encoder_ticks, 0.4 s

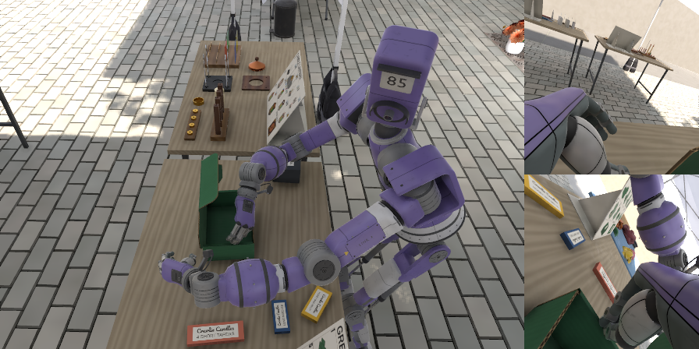R joints 64 24 -47 100 62 -53 -52, 527 49 96, 47 23 -85, -5 97 24, 0, tips 12 40 123, 22 47 124, 4 52 125, -13 50 121. L joints 84 17 -19 35 84 -64 -7, 695 122 136, -14 -81 -57, -99 16 0, 44, tips 15 -18 125, 21 -76 125, 4 -76 125, -12 -77 121. Torso joints 429. Base. Camera 574 856 1108, -12 -73 -67, -99 14 1
2778,2324,1513,3191,2751,1446,1452,0,12,40,123,22,47,124,4,52,125,-13,50,121,3003,2244,1829,2451,3007,1315,1968,44,15,-18,125,21,-76,125,4,-76,125,-12,-77,121,429,0,0,2048

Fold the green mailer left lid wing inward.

2771,2321,1502,3167,2747,1449,1437,0,13,43,122,23,52,125,4,52,125,-13,50,121,2954,2243,1817,2557,2984,1338,2041,44,15,-17,125,21,-77,125,4,-76,125,-12,-77,121,428,0,0,2048
